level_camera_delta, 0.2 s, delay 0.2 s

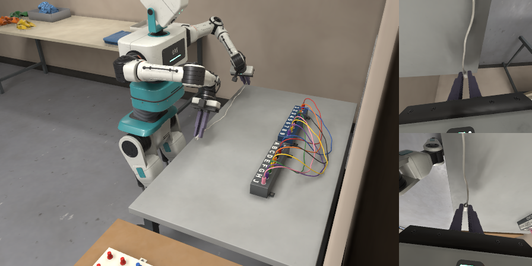R -25 862 1398, -25 80 -54, 87 -6 -49, 15. L 265 861 1988, 29 75 59, -92 6 39, 15. Base. Camera 923, -1 52 85, 100 2 0

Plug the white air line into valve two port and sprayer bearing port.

R567441463507517479485 L558441443479483493486
